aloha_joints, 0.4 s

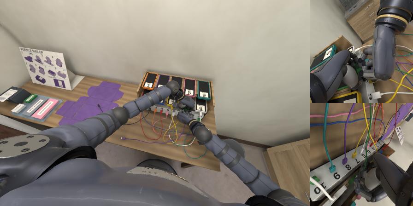R joints 12 37 -52 114 -5 -37 -58, 502 -96 107, 96 -11 -27, -1 91 -42, 0, tips 17 40 104, 20 49 105, 7 45 62, -10 43 56, -22 42 51. L joints 42 5 -52 74 61 -68 -37, 501 -100 100, -6 -6 -100, -13 99 -5, 2, tips 16 -34 107, 19 -56 109, 7 -45 63, -10 -43 56, -22 -42 51. Torso joints 790. Base. Head 14 55. Camera 114 17 691, 56 14 -82, 24 -97 0
[0.736, 0.087, -0.903, 1.298, 1.073, -1.187, -0.642, 0.02, 0.016, -0.034, 0.107, 0.019, -0.056, 0.109, 0.007, -0.045, 0.063, -0.010, -0.043, 0.056, -0.022, -0.042, 0.051, 0.210, 0.648, -0.906, 1.996, -0.083, -0.642, -1.020, 0.00, 0.017, 0.040, 0.104, 0.020, 0.049, 0.105, 0.007, 0.045, 0.062, -0.010, 0.043, 0.056, -0.022, 0.042, 0.051, 0.790, 0.000, 0.000, 0.000, 0.241, 0.960]

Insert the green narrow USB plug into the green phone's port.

[0.735, 0.086, -0.905, 1.301, 1.070, -1.187, -0.636, 0.00, 0.022, -0.055, 0.093, 0.023, -0.035, 0.092, 0.007, -0.045, 0.062, -0.010, -0.044, 0.056, -0.022, -0.042, 0.050, 0.203, 0.650, -0.897, 2.001, -0.098, -0.645, -1.017, 0.00, 0.017, 0.034, 0.105, 0.019, 0.061, 0.106, 0.007, 0.044, 0.070, -0.010, 0.042, 0.059, -0.021, 0.039, 0.054, 0.790, 0.000, 0.000, 0.000, 0.243, 0.959]
